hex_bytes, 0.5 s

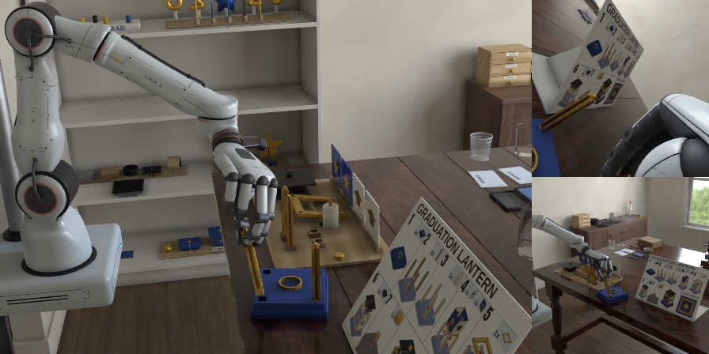R -58 615 1239, -12 90 -42, 58 -28 -76, 9, tips 21 45 176, 34 75 178, 9 76 178, -14 60 80, -31 59 73. Base. Camera 778, -1 37 93, 100 4 0

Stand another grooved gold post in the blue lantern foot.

8437DB84D7DC85283DFFF80380E7F6800800800800800800800800800800800800800800800
